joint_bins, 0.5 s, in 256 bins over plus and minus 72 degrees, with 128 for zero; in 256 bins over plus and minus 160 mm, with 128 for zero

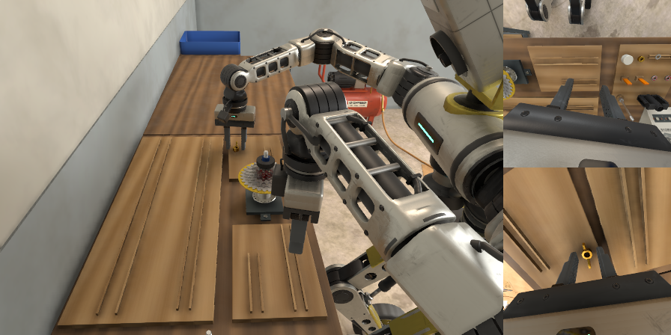R joints 104 49 -112 85 100 -79 -53, 503 -295 31, 0 0 -100, 100 -6 0, 35. L joints 108 53 -85 117 109 -102 -123, 365 201 171, 1 0 -100, 15 99 0, 50. Torso joints 295. Base. Camera 428 584 554, 2 -82 -57, -100 -4 1

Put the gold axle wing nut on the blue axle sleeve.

129 128 129 128 128 127 128 0 128 128 128 128 128 128 128 116 128 128 128 128
